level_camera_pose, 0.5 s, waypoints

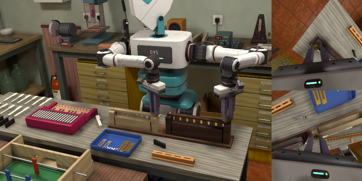R 35 789 1477, 0 100 0, -59 0 81, 24. L 357 768 1331, 0 100 0, -90 0 -43, 24. Base. Camera 906, -3 41 91, 100 8 0
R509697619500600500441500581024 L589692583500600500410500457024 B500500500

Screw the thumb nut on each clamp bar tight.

R509697619500600500545500589000 L589692582500600500421501561000
